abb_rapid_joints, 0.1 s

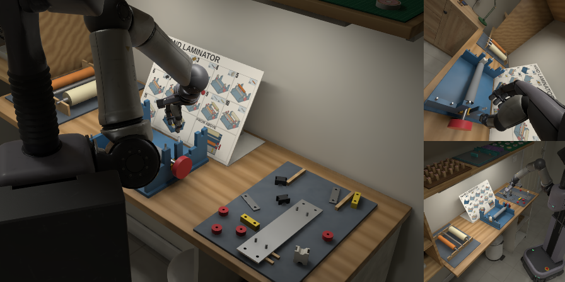R joints 153 -6 -48 128 -93 48 66, 395 -326 1056, -1 2 -100, 99 11 -1, 30, tips 13 18 105, 18 60 106, 3 61 105, -11 61 102. Torso joints 816. Base. Camera -783 -41 1779, 80 -27 -54, -30 -95 2
MoveAbsJ [153.4,-5.6,-47.8,127.8,-93.0,47.7,65.7], vmax, fine, tool0;
g_MoveTo 29.7;
Set_thumb [12.6,18.1,104.6];
Set_index [18.2,60.3,105.5];
Set_middle [3.0,60.6,104.9];
Set_ring [-10.8,61.2,102.3];
Set_torso [815.8];
Set_base [0.0,0.0,0.0];

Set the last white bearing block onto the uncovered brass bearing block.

MoveAbsJ [154.2,-2.4,-60.0,135.3,-91.6,50.7,56.6], vmax, fine, tool0;
Set_thumb [12.8,17.9,104.6];
Set_middle [3.0,59.9,104.9];
Set_ring [-10.9,61.0,102.3];
Set_base [0.1,0.1,0.0];
